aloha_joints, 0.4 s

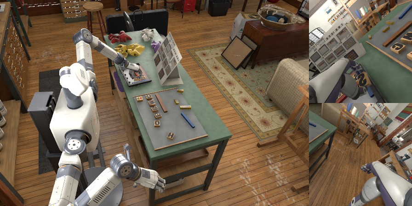R joints 85 95 -54 129 -92 83 -144, 402 -381 270, 0 0 -100, 100 0 0, 96, tips 15 -12 123, 21 106 124, 4 106 125, -13 107 122, -28 104 102. L joints 17 124 -65 106 25 10 86, 358 623 84, 11 1 -99, -98 -15 -11, 37, tips 15 -21 124, 24 -73 125, 6 -73 125, -10 -42 56, -22 -42 51. Torso joints 661. Base. Camera 363 -862 1249, 7 71 -70, 100 -7 3
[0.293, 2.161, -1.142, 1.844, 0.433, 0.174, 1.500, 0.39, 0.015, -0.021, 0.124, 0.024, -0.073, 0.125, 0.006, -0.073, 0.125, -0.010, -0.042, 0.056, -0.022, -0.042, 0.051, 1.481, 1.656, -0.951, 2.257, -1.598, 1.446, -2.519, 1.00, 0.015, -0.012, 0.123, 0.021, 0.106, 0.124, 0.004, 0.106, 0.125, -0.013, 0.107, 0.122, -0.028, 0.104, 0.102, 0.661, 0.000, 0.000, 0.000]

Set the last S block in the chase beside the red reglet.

[0.371, 2.080, -1.220, 1.771, 0.483, 0.046, 1.508, 0.24, 0.015, -0.037, 0.121, 0.023, -0.065, 0.123, 0.006, -0.065, 0.123, -0.011, -0.043, 0.056, -0.021, -0.041, 0.051, 1.481, 1.657, -0.951, 2.257, -1.598, 1.445, -2.521, 1.00, 0.015, -0.012, 0.123, 0.021, 0.106, 0.124, 0.004, 0.106, 0.125, -0.013, 0.107, 0.122, -0.028, 0.104, 0.102, 0.661, 0.000, 0.000, 0.000]
